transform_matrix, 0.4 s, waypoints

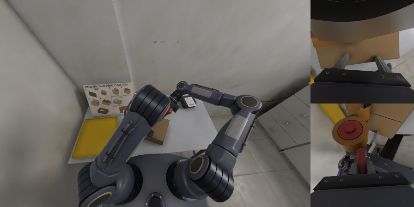R 387 -52 296, -54 64 -55, -31 -76 -57, 22. L 351 37 119, 22 -15 -96, -56 -83 0, 80. Base. Camera 47 -5 867, 61 -2 -79, -4 -100 0
right matrix: 0.784 -0.314 -0.536 0.387 0.135 -0.757 0.640 -0.052 -0.607 -0.573 -0.551 0.296; gripper: 0.022
left matrix: 0.797 -0.564 0.216 0.351 -0.544 -0.826 -0.149 0.037 0.262 0.001 -0.965 0.119; gripper: 0.080
base: 0.000 0.000 0.000

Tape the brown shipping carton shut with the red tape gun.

right matrix: 0.780 -0.313 -0.542 0.364 0.129 -0.767 0.629 -0.121 -0.612 -0.560 -0.558 0.286; gripper: 0.000
left matrix: 0.799 -0.562 0.214 0.350 -0.543 -0.827 -0.147 0.037 0.259 0.001 -0.966 0.115
